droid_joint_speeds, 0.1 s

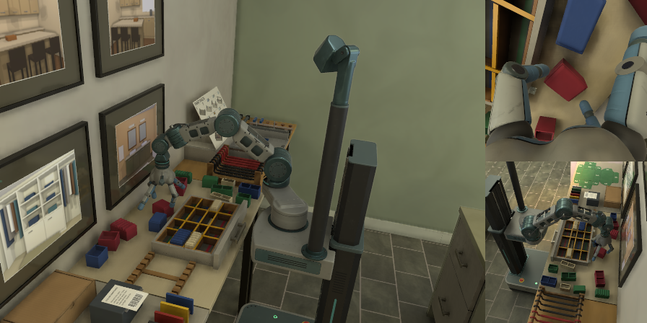R joints 58 -69 46 76 0 59 31, 614 -51 852, 0 0 -100, 94 -34 0, 87, tips 0 -53 158, 124 0 138, 0 53 158, -124 0 139. Torso joints 563. Base. Camera -83 1344 1749, 22 -88 -41, -96 -28 7

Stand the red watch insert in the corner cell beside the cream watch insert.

[-0.03, 0.04, 0.12, 0.00, -0.01, -0.12, 0.09, 0.45, 0.000, 0.000, 0.000, 0.000, 0.000, 0.000, 0.000, 0.000, 0.000, 0.000, 0.000, 0.000, 0.000, 0.000, 0.000, 0.00]
